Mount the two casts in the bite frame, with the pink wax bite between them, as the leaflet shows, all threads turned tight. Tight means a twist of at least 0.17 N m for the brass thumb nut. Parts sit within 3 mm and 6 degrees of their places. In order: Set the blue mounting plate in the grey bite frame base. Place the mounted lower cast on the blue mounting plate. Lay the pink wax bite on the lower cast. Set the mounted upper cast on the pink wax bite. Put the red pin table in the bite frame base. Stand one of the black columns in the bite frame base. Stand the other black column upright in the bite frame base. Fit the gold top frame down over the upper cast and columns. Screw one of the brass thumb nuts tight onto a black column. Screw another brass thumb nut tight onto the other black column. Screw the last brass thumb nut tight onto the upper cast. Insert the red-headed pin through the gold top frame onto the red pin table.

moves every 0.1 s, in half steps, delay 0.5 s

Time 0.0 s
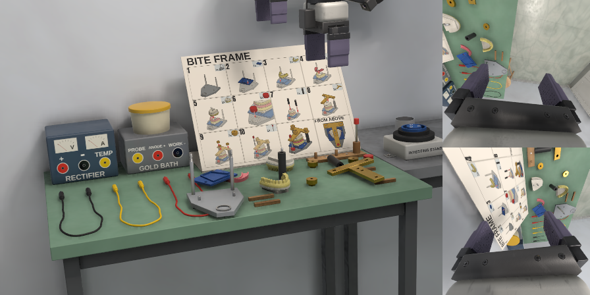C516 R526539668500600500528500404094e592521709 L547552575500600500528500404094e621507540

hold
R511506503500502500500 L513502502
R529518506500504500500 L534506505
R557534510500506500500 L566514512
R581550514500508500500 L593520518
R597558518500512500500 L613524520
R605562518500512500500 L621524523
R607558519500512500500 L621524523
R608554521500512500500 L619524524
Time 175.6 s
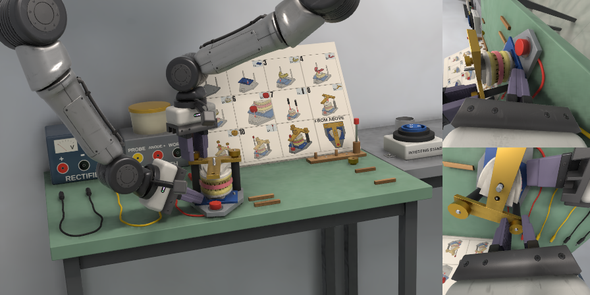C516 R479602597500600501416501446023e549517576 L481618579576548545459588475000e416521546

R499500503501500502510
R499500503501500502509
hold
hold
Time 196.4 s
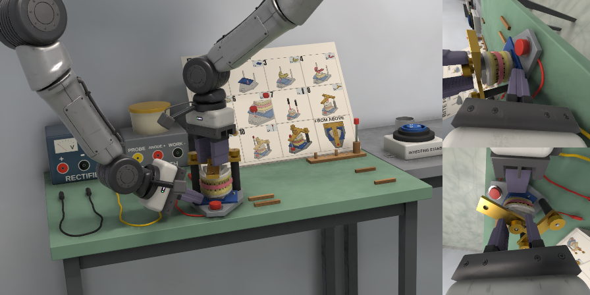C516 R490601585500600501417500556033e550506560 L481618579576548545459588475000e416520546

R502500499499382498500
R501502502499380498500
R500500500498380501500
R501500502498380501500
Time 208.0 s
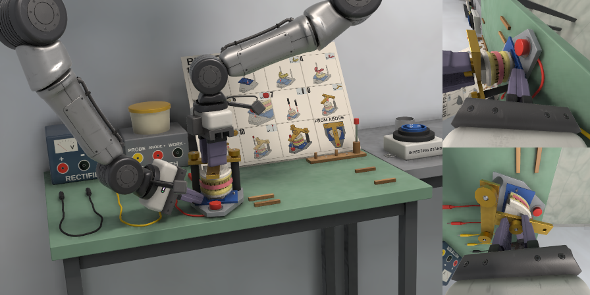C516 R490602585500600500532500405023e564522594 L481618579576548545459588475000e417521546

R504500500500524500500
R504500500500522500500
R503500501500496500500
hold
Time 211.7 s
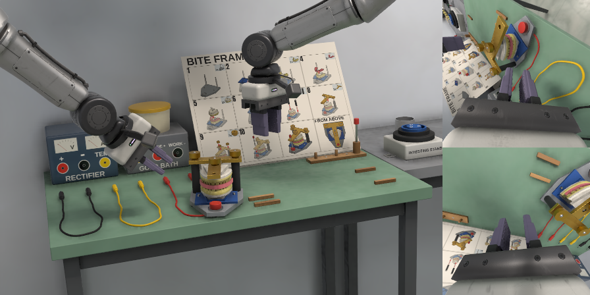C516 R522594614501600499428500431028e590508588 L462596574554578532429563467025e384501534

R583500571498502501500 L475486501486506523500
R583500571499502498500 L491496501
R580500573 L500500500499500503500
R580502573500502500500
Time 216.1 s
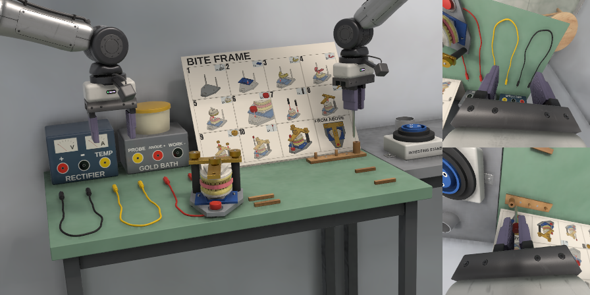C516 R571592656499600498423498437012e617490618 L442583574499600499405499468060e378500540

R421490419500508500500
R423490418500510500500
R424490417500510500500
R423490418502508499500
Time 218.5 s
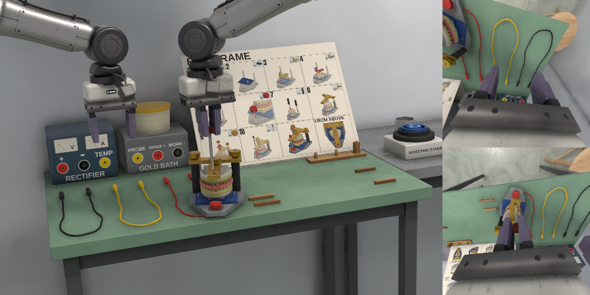C516 R489582570501600501406501466012e557495551 L442583574499600499405498468060e378500540

R503502501
R505504501498500501500
R503506501
R500504500
R498504501
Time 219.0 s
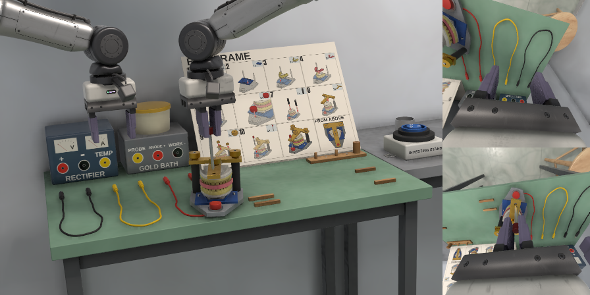C516 R489583570501600501406501466012e557495551 L442583574499600499405498468060e378500540

R500506500
R500512500
R500516500
R500522500
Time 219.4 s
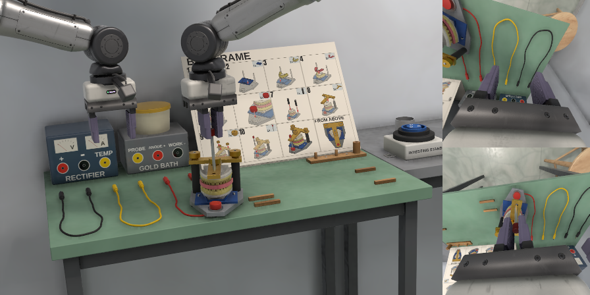C516 R490584570500600500406500466012e558496552 L442583574499600499405498468060e378500540

R500526500
R500528500
R500528500
R500528500
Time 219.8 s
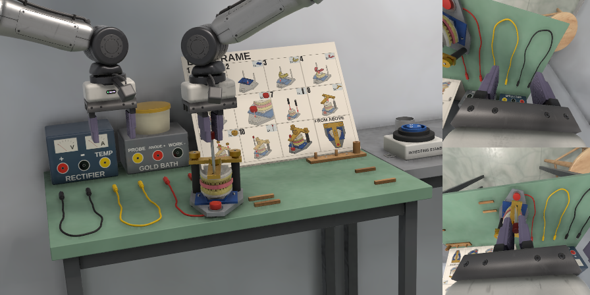C516 R490586570500600500406500466012e557497552 L442583574499600499405498468060e378500540

R501528502
R500528500
R500526500
R500522500
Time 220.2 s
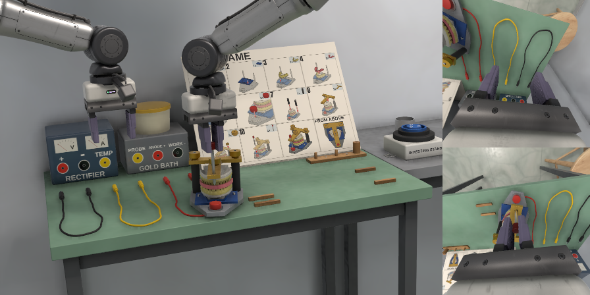C516 R490592570500600500406500466012e556499554 L442583574499600499405498468060e378500540

R500516500
hold
R500502500
hold
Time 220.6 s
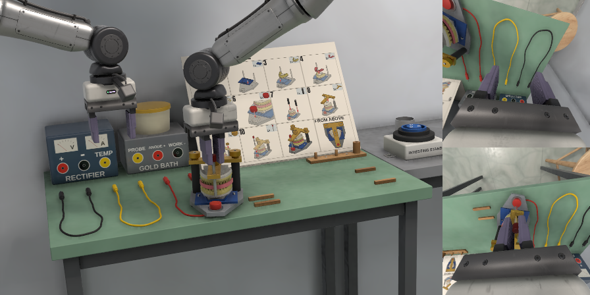C516 R490598570500600500406500466012e554502557 L442583574499600499405498468060e378500540

hold
hold
R500500500
hold
hold
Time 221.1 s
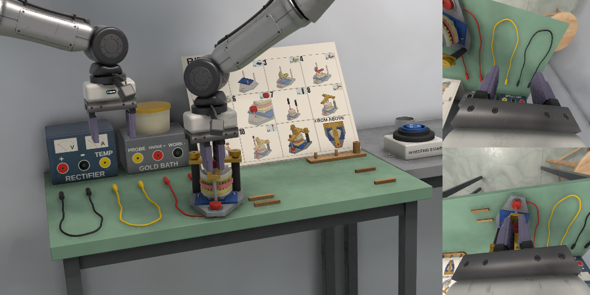C516 R490600570500600500406500466012e553503557 L442583574499600499405498468060e378500540

hold
R500500500
hold
hold
hold
R500500500500500500510
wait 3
R500496500
R500482500
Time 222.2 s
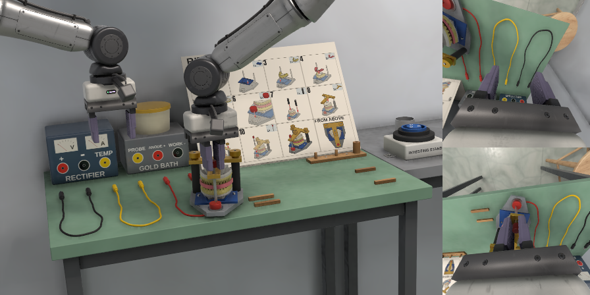C516 R490600570500600500406500466012e553503557 L442583574499600499405498468060e378500540

R505466501500500500538
R529458508
R556460520
R581466526
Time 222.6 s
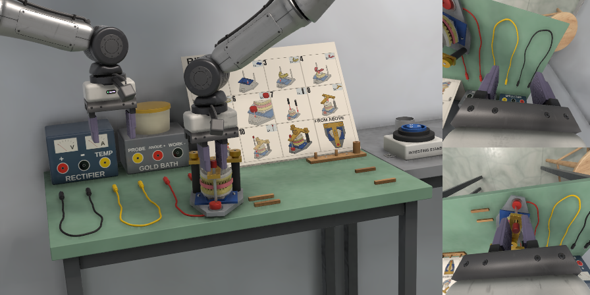C516 R490600570500600500406500466022e553503557 L442583574499600499405498468060e378500540

R592470528
R596472531e589472516
R594472532e594474527
R592472533e602480546
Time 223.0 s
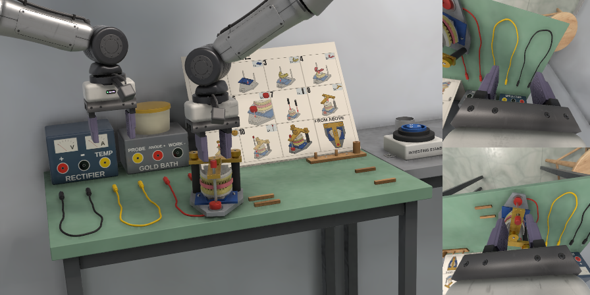C516 R494592571500600500406500466044e560498554 L442583574499600499405498468060e378500540

R585474528e603484562
R567480522e583490564
R544486515e557494552
R520494506e529498529
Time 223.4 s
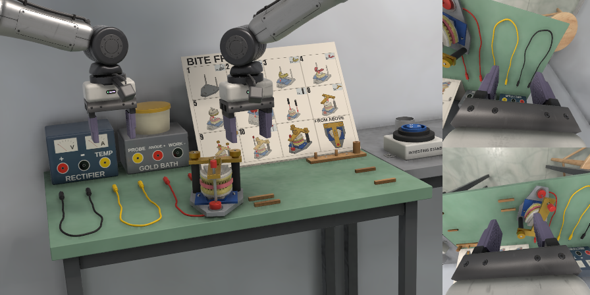C516 R513586578500600500406500466060e580492558 L442583574499600499405499468060e378500540

hold
hold
hold
hold
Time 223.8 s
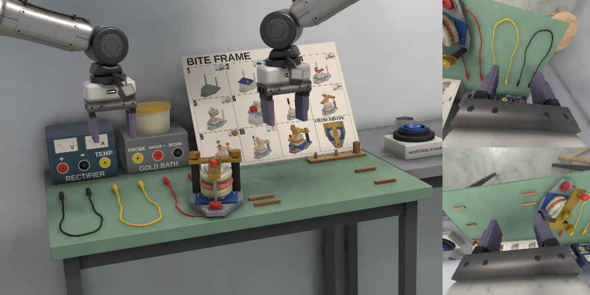C516 R530581583500600500406500466060e597489570 L442583574499600499405499468060e378500540

hold
hold
hold
hold
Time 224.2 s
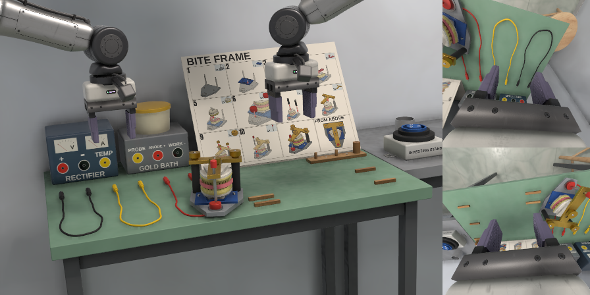C516 R531580584500600500406500466060e598489571 L442583574499600499405498468060e378500540

hold
hold
hold
hold
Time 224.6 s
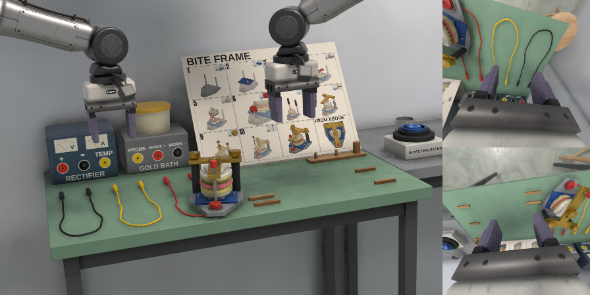C516 R531580584500600500406500466060e598489571 L442583574499600499405498468060e378500540

hold
hold
hold
hold
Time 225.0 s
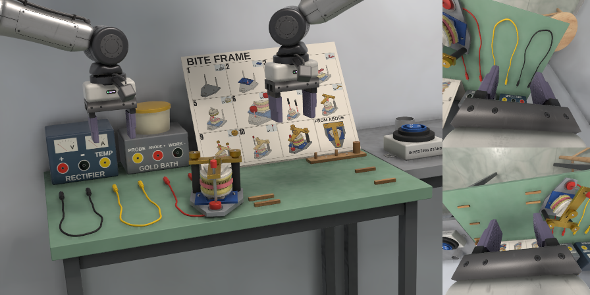C516 R531580584500600500406500466060e598489571 L442583574499600499405498468060e378500540

done
